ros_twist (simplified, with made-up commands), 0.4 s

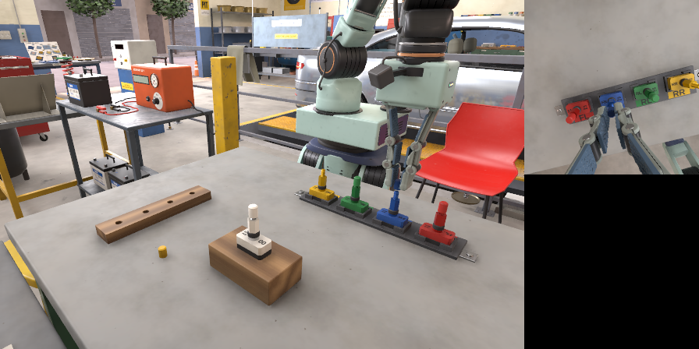R 393 337 982, 0 0 -100, 0 -100 0, 11. Base. Camera 917 512 1201, -67 -63 -39, -68 73 -1

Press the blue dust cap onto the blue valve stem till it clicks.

twist: {linear: {x: 0.000, y: -0.002, z: -0.034}, angular: {x: 0.00, y: 0.00, z: 0.00}}
gripper: {position: 0.000}
cmd_vel: {linear: {x: 0.000, y: 0.000}, angular: {z: 0.000}}
